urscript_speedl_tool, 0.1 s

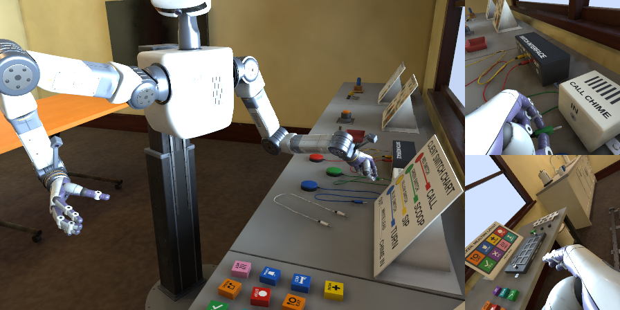R -357 425 798, 93 31 -21, -23 5 -97, 96, tips 15 -12 123, 21 106 124, 4 106 125, -13 107 122, -28 104 102. L 516 580 1253, 45 86 -26, -50 0 -87, 1, tips 17 -35 106, 19 -56 108, 7 -45 65, -10 -41 58, -22 -41 53. Base. Camera 620, -1 35 94, 100 3 0

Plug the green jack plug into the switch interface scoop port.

speedl(in_tool([0.000, 0.000, 0.000, 0.00, 0.00, 0.00]), a=5) # right
rq_move(0) # right
set_thumb([0.000, 0.000, 0.000]) # right
set_index([0.000, 0.000, 0.000]) # right
set_middle([0.000, 0.000, 0.000]) # right
set_ring([0.000, 0.000, 0.000]) # right
set_little([0.000, 0.000, 0.000]) # right
speedl(in_tool([-0.008, -0.176, -0.082, 0.04, -0.04, -0.15]), a=5) # left
rq_move(255) # left
set_thumb([0.000, 0.000, 0.000]) # left
set_index([0.000, 0.000, 0.000]) # left
set_middle([0.000, 0.002, -0.015]) # left
set_ring([0.000, 0.000, 0.000]) # left
set_little([0.000, 0.000, 0.000]) # left
set_base([0.000, 0.000, 0.00])
